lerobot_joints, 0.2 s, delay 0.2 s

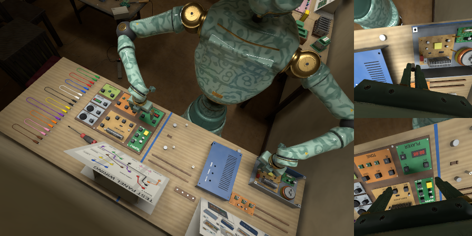R joints 56 62 -75 110 95 -93 76, 394 -314 130, 0 1 -100, 0 100 1, 110. L joints 52 72 -76 115 91 -85 51, 357 362 122, 1 0 -100, 32 95 1, 11. Torso joints 397. Base. Camera 767 -8 1034, -43 -13 -89, -46 88 10
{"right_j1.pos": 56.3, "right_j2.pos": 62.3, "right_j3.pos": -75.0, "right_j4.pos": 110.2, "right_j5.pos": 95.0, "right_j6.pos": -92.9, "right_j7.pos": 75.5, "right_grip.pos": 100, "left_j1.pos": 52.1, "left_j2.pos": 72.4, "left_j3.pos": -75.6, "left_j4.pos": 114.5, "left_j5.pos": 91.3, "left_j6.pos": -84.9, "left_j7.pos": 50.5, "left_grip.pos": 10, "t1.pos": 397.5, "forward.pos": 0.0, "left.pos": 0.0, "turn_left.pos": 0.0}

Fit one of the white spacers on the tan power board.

{"right_j1.pos": 56.3, "right_j2.pos": 62.3, "right_j3.pos": -75.0, "right_j4.pos": 110.3, "right_j5.pos": 95.0, "right_j6.pos": -92.9, "right_j7.pos": 75.6, "right_grip.pos": 100, "left_j1.pos": 49.3, "left_j2.pos": 82.3, "left_j3.pos": -73.3, "left_j4.pos": 105.4, "left_j5.pos": 97.2, "left_j6.pos": -76.0, "left_j7.pos": 28.6, "left_grip.pos": 0, "t1.pos": 397.4, "forward.pos": -0.2, "left.pos": 0.0, "turn_left.pos": 0.0}
